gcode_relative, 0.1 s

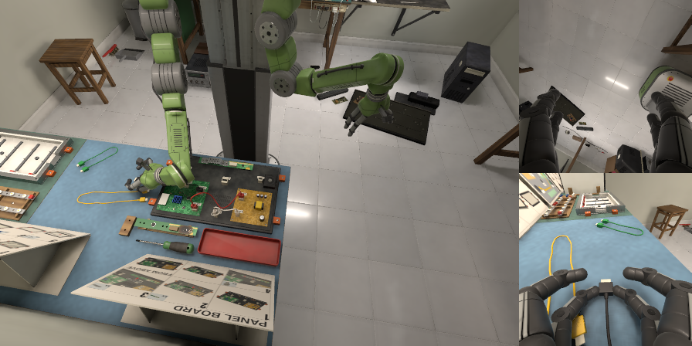R 409 -314 28, -12 -87 -48, -99 13 0, 44, tips 18 -30 130, 18 30 131, -18 17 145, -18 -16 145. L 127 524 175, -17 20 -96, 35 -90 -25, 126, tips 18 74 147, 18 -74 147, -18 -74 147, -18 74 147. Base. Camera 833 223 825, -55 -8 -83, -16 99 1

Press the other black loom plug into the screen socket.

T1 G91 G1 X-0.2 Y0.2 Z3.6 A0.9 B-0.1 C-1.0 S43.9
